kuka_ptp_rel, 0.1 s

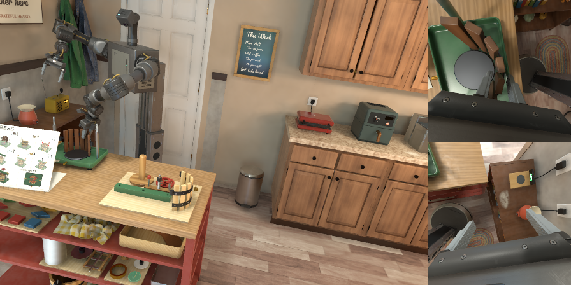R joints 119 53 -107 139 -84 -4 -46, 446 -340 387, 33 -7 -94, 61 -75 27, 110. L joints 81 34 -117 118 -41 -23 -91, 421 134 138, 11 -35 -93, -96 -29 -1, 32. Torso joints 928. Base. Camera 1130 1862 908, -67 -63 -38, -72 68 13

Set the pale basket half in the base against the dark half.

R: PTP_REL {A1 0.03, A2 -0.02, A3 0.01, A4 0.06, A5 -0.01, A6 0.02, A7 0.08}
L: PTP_REL {A1 1.46, A2 0.99, A3 0.33, A4 1.75, A5 -1.12, A6 0.53, A7 1.15}
